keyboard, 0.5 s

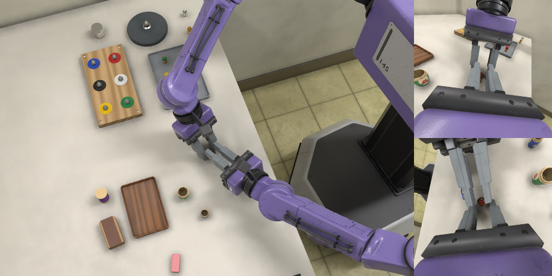R -25 1137 513, 31 89 -33, -72 0 -69, 31. L -7 1108 495, -67 24 70, 72 0 69, 17. Camera 1155, -2 90 43, 100 2 0

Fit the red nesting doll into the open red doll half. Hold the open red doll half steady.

R> a4 r13 w5 z3 L> d39 r60 s17 z27
